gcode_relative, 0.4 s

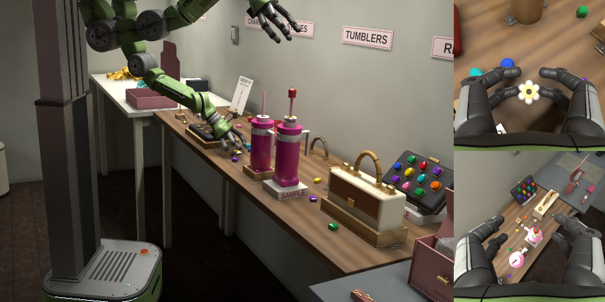R 716 -299 492, 66 -24 -71, -34 -94 0, 82, tips 19 -49 147, 18 49 147, -18 49 147, -18 -49 147. L 580 14 15, 70 -10 -71, -14 -99 1, 25, tips 18 21 131, 18 -20 131, -18 -24 131, -18 24 131. Base. Camera 680 -1713 593, -9 94 -32, 99 10 3

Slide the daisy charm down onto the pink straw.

T2 G91 G1 X0.0 Y0.0 Z0.0 A0.0 B0.0 C0.0 S0.0
T2 M100 (thumb) 0.0 -12.1 -7.8
T2 M100 (index) 0.0 20.4 -12.2
T2 M100 (middle) 0.0 22.3 -12.8
T2 M100 (ring) 0.0 -21.6 -12.3
